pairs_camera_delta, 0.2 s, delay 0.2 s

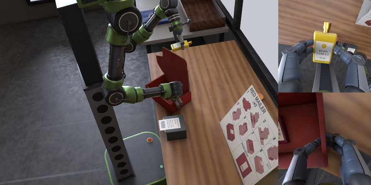R 229 69 1644, 36 55 75, 58 50 -64, 4, tips 0 -11 144, 12 10 146, -12 10 146. L 234 -271 1509, 30 68 66, 17 65 -74, 51, tips 0 32 145, 12 -35 147, -12 -37 146. Base. Camera 1235, -15 -73 -67

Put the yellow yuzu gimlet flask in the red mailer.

R: position x=+5 y=-13 z=+12 rotation rx=+0.9 ry=+5.0 rz=+4.8 grip=-4 thumb thumb_x=+0 thumb_y=+13 thumb_z=-7 index index_x=+0 index_y=-12 index_z=-5 middle middle_x=+0 middle_y=-12 middle_z=-5 | L: position x=+0 y=+0 z=+0 grip=-14 thumb thumb_x=+0 thumb_y=-14 thumb_z=-3 index index_x=+0 index_y=+17 index_z=-4 middle middle_x=+0 middle_y=+9 middle_z=-1 | base forward=+0 left=+0 turn_left=+0.0
